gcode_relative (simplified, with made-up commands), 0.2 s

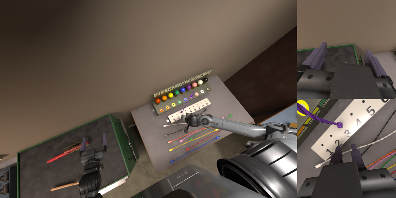R 244 -375 108, 23 -15 -96, -56 -83 -1, 26. L 351 247 365, 91 -12 -40, -21 -96 -18, 94. Base. Head -25 68. Camera 211 -24 1004, 33 -15 -93, -42 -91 0

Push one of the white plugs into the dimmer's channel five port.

T1 G91 G1 X-2.7 Y11.2 Z4.9 A2.8 B4.2 C-6.1 S25.6
